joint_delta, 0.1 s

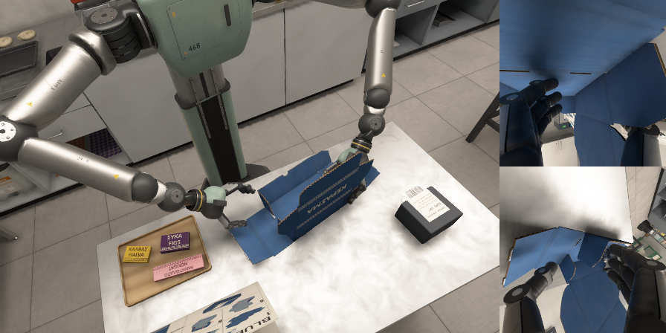R joints 84 63 -122 113 -15 9 5, 471 -142 89, 20 72 -67, -67 60 44, 79, tips 0 -49 145, 23 48 147, 0 47 147, -23 47 147. L joints 76 50 -121 91 -2 15 -36, 576 141 41, 30 -73 -62, 95 28 14, 66, tips 0 43 145, 23 -44 145, 0 -40 147, -23 -40 147. Torso joints 834. Base. Camera 896 -281 867, -56 24 -80, 52 85 -11

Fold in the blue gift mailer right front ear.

R506554493492481532403501t500499500i500500500m500500500r500500500 L490498498497512488489499t500498500i500505501r500500500 T499 B500500500
